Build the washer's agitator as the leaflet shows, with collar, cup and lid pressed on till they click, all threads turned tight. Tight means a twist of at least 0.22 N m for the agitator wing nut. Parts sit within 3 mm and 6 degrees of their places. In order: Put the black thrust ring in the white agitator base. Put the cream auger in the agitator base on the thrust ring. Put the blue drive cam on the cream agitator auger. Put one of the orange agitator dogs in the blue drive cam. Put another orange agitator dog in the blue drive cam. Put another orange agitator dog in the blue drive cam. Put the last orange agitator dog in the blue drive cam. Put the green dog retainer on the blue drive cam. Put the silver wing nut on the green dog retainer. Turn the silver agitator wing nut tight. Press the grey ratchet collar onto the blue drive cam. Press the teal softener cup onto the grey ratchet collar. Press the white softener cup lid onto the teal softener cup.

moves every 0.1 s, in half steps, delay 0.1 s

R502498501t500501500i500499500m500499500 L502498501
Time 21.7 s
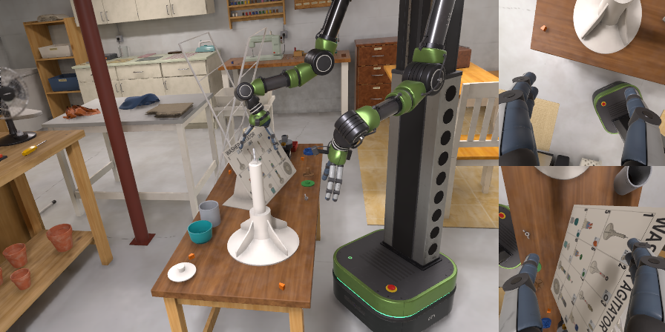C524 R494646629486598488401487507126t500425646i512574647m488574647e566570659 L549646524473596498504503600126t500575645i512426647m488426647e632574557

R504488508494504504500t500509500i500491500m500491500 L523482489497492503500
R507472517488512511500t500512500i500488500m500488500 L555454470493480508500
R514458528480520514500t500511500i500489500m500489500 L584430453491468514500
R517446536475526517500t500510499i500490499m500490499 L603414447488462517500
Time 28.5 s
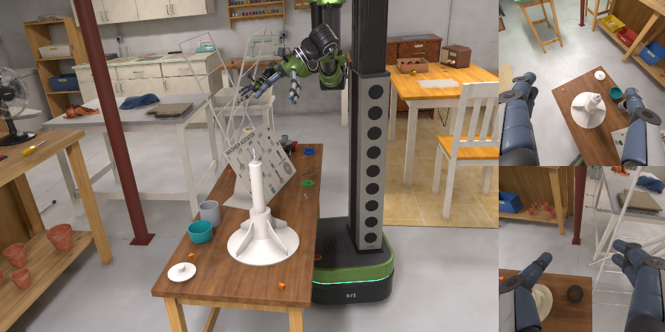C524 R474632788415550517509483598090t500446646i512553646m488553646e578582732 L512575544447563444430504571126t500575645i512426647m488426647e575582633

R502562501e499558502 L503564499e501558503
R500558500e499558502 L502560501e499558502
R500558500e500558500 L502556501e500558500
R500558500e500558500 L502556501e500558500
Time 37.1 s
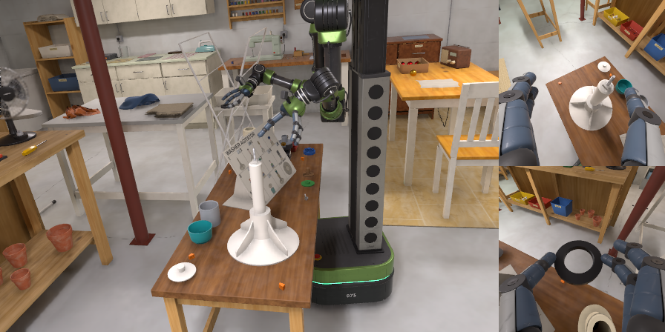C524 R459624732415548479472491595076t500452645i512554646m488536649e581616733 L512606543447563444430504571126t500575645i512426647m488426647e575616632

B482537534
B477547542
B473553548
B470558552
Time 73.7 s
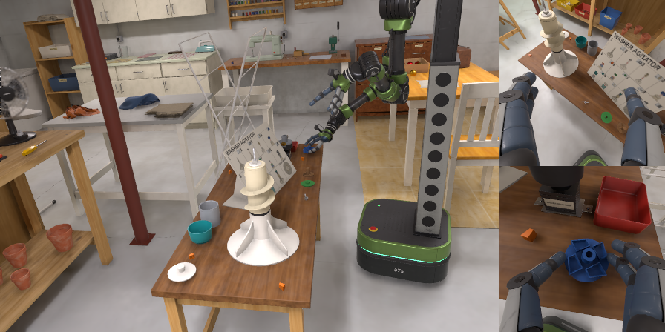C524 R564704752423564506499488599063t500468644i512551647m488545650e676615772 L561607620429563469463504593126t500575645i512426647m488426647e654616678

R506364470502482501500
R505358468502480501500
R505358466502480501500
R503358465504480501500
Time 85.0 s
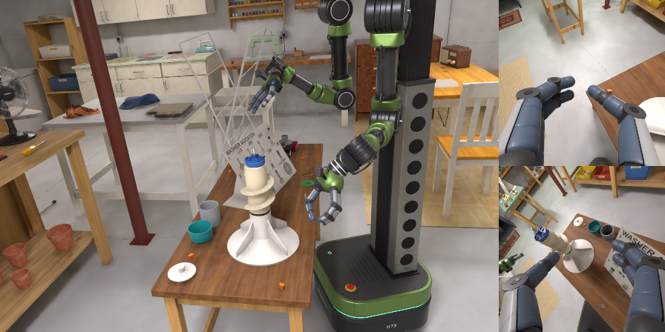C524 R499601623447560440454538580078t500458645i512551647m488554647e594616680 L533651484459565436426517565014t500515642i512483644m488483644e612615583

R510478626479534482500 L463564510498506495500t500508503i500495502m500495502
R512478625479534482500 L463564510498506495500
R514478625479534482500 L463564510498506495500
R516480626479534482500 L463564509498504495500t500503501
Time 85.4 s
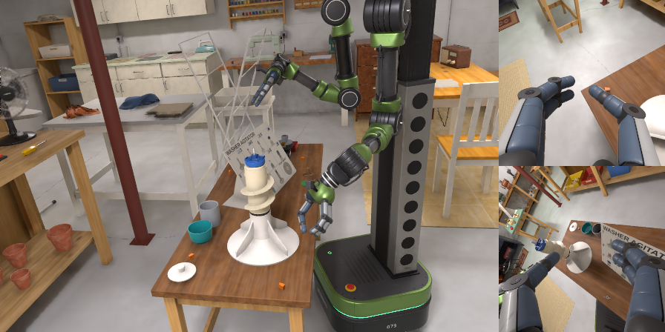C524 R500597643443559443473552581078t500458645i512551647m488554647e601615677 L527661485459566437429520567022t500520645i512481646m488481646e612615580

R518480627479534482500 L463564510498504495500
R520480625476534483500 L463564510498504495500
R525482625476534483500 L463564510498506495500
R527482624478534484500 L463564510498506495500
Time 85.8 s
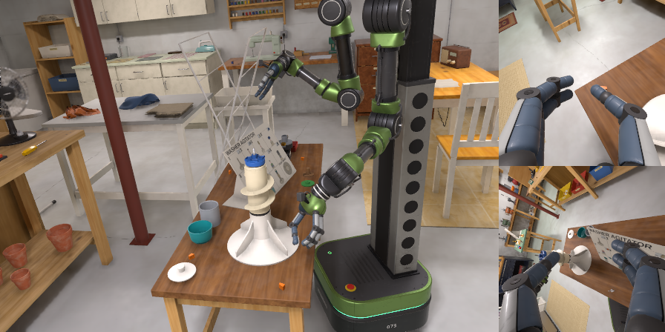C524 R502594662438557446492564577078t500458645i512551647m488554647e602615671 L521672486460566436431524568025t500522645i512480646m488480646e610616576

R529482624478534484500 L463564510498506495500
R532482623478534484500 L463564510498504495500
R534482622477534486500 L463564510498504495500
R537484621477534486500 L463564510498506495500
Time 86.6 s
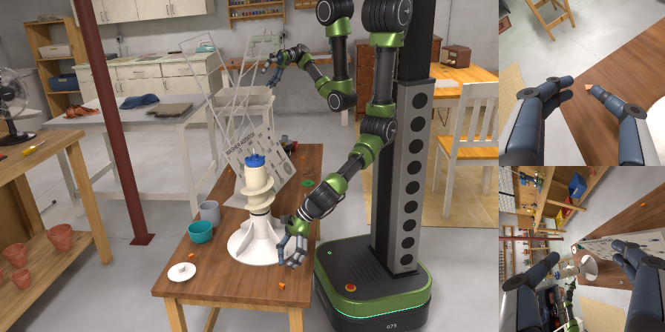C524 R511588699430556456528579555078t500458645i512551647m488554647e592616669 L509692489460567437436529571025t500522645i512480646m488480646e601616566

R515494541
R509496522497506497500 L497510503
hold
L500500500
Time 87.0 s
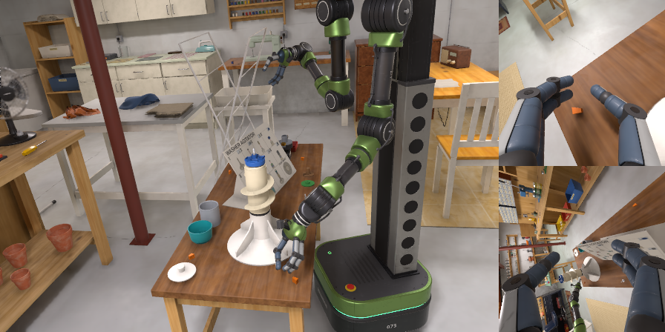C524 R513588706429556458533580550078t500458645i512551647m488554647e589616672 L507695490460567437437530572025t500522645i512480646m488480646e598616564

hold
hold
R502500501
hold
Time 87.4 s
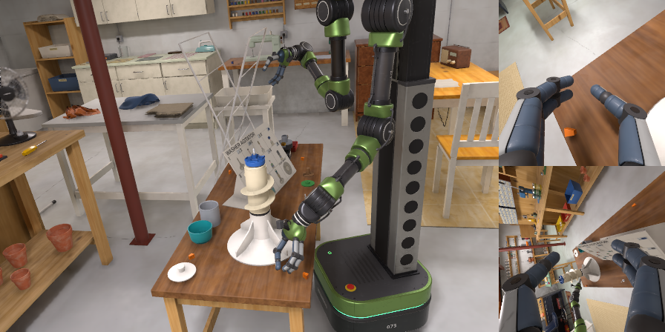C524 R513587706429556458534580550078t500458645i512551647m488554647e589616672 L507695489460567437437530572025t500522645i512480646m488480646e598616564

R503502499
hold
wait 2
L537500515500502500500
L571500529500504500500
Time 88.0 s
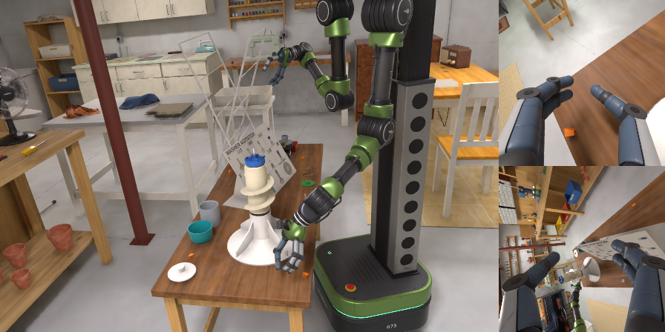C524 R513588706429556458534580550078t500458645i512551647m488554647e590616672 L507695489460567437437530572025t500522645i512480646m488480646e598616564

L596500541500506500500
L598498542499508502500
L581498536
L561500525
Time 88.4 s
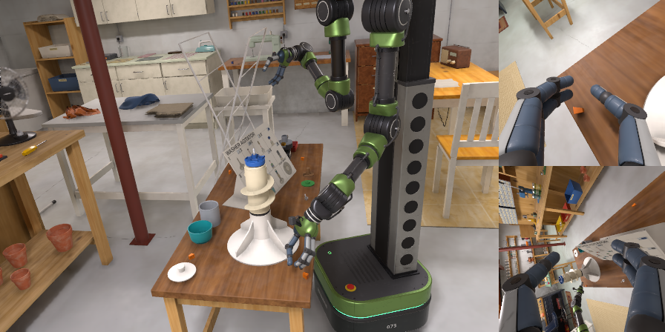C524 R513588706429556458534580550078t500458645i512551647m488554647e590616672 L518696495459567439439530573025t500522645i512480646m488480646e607616572

L537500515
hold
hold
hold
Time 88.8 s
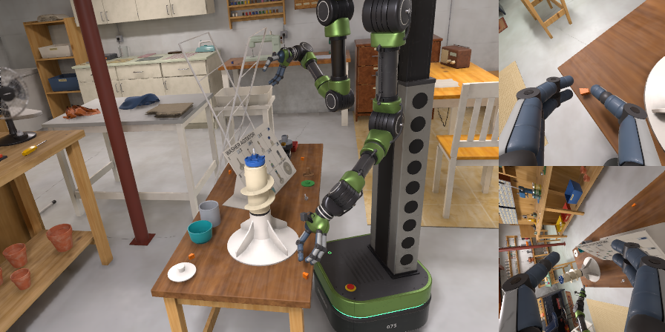C524 R513588706429556458534580550078t500458645i512551647m488554647e590616672 L526696498457567439440529574025t500522645i512480646m488480646e611616577

hold
L496522492
L491542484
L488554481
L489550483
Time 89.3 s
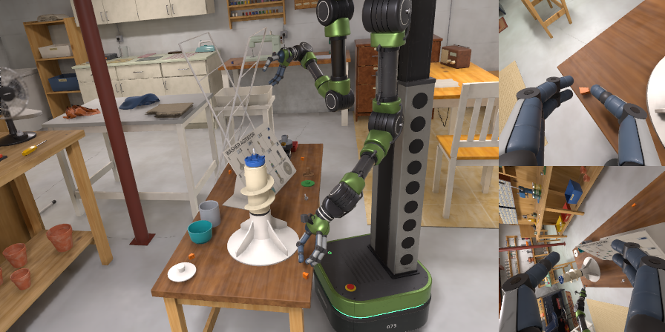C524 R513588706429556458534580550078t500458645i512551647m488554647e590616672 L525698497457567439440530574025t500522645i512480646m488480646e610616576

L493540489
L499530496
L501518498
hold
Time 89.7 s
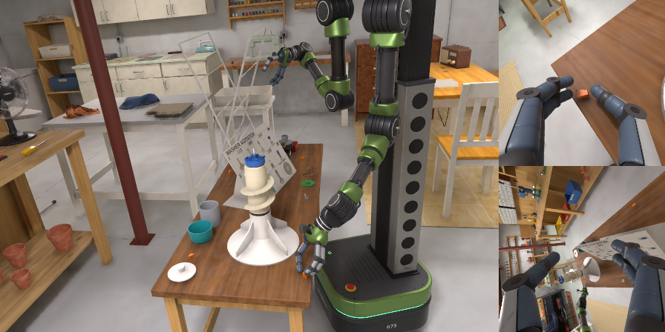C524 R513588706429556458534580550078t500458645i512551647m488554647e590616672 L524705495457567439440530574025t500522645i512480646m488480646e606616571

hold
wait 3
Lt500496500m500503500
hold
Lt500495500
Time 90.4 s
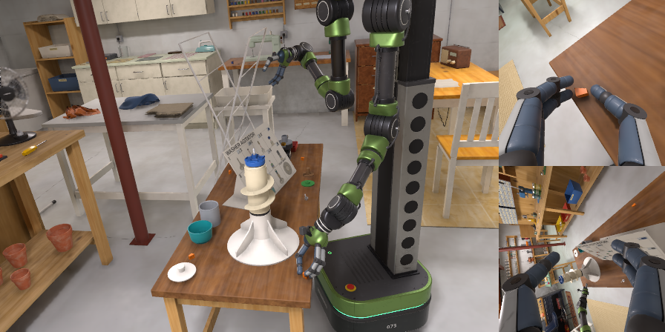C524 R513588706429556458534580550078t500458645i512551647m488554647e590616672 L524707495457567439440530574024t500521645i512480646m488480646e605616570

Lm500503500
hold
Lt500499500m500503500
Lm500503500
hold
Lt500499500m500503500
hold
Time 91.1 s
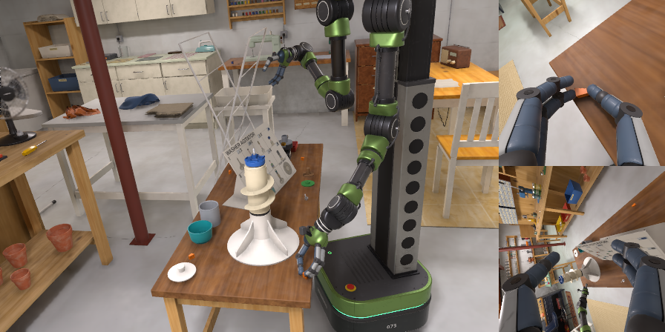C524 R513588706429556458534580550078t500458645i512551647m488554647e590616672 L524706495457567439440530574017t500516646i512480646m488485647e605616570

Lt500498500
Lt500497500m500503501
hold
Lt500497499
L502494501m500505499
L499470497
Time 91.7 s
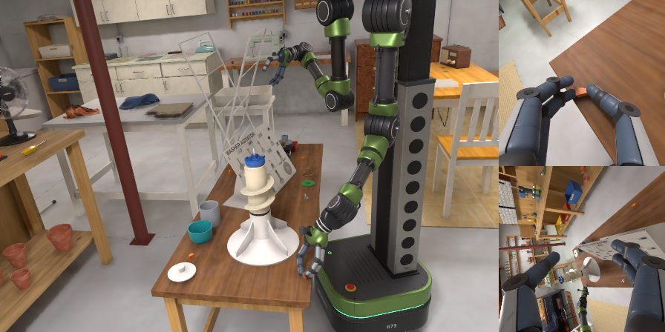C524 R513588706429556458534580550078t500458645i512551647m488554647e590616672 L524706495457567439440530574016t500515646i512480646m488485648e605616570

L493440496500496500500
L485404488500490500500
L478378484501484498500
L471360479501480498500
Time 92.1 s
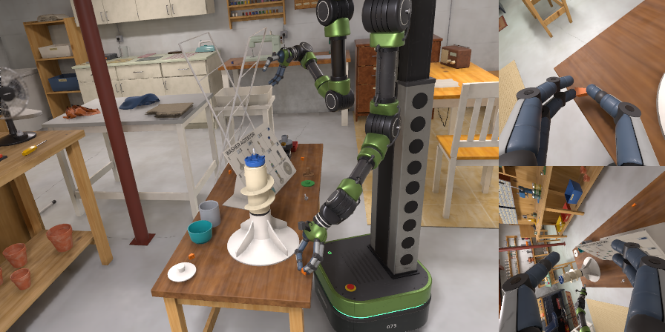C524 R513588706429556458534580550078t500458645i512551647m488554647e590616672 L523700494458567438439530573015t500515646i512480646m488486648e607616573

L469354479501480498500
L468350476500478500500
L468350476500478500500
L468350476500478500500
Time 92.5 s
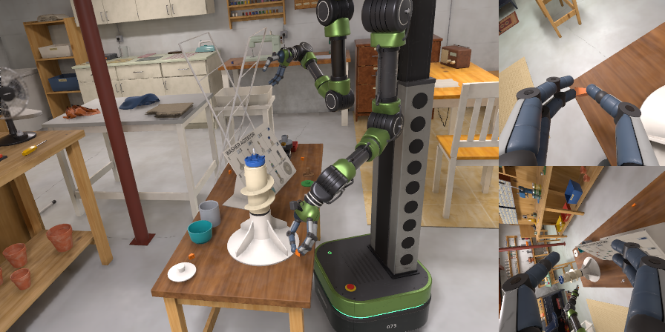C524 R513588706429556458534580550078t500458645i512551647m488554647e590616672 L518678491466568435432530567015t500515646i512480646m488486648e610616574

L468350476500478500500
L470350477502478501500
L470350477503478499500
L470352477503478499500
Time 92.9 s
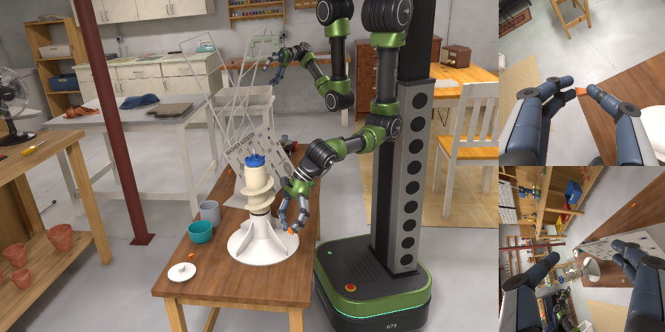C524 R513588706429556458534580550078t500458645i512551647m488554647e590616672 L513654487474568431425530559015t500515646i512480646m488486648e606616571

L468352476501478498500
L468352476501478498500
L468350476501478498500
L470350477500478500500
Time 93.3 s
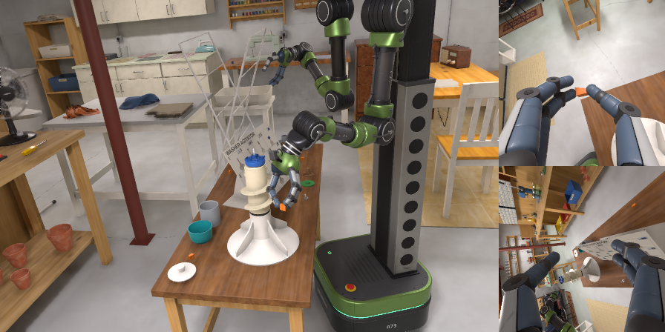C524 R513588706429556458534580550078t500458645i512551647m488554647e590616672 L508631483482569430419530550015t500515646i512480646m488486648e597616564

L472356478500478500500
L480394485500484500500
L488438492
hold
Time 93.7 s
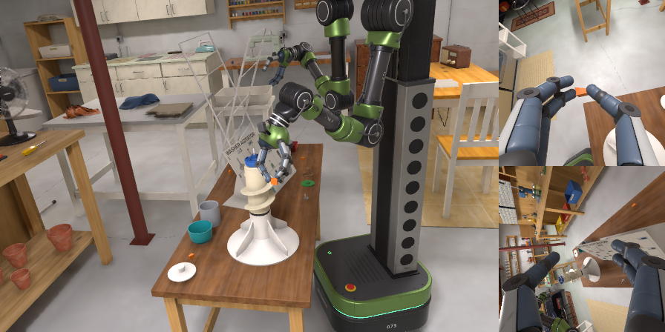C524 R513588706429556458534580550078t500458645i512551647m488554647e590616672 L504610480490569428414530540015t500515646i512480646m488486648e583613555

hold
hold
hold
hold
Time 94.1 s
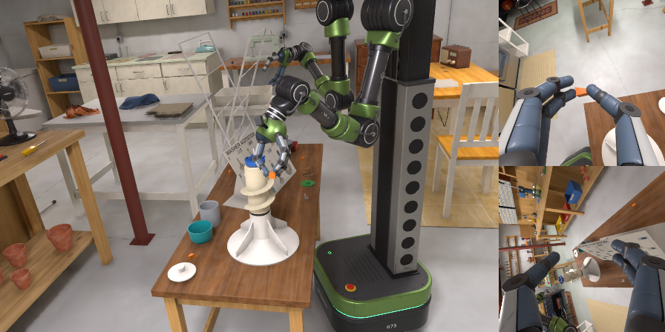C524 R513588706429556458534580550078t500458645i512551647m488554647e590616672 L503606479492569428413530539015t500515646i512480646m488486648e581612553

B501493500
B504481501
B507467503
B510455503
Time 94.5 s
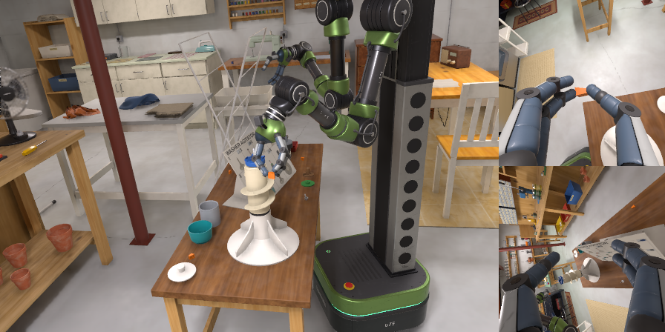C524 R512587708429556459534580550078t500458645i512551647m488554647e588616675 L502607482492569429413530539015t500515646i512480646m488486648e580612556

B512445503
B513439504
L502498501 B513437504
B513438504
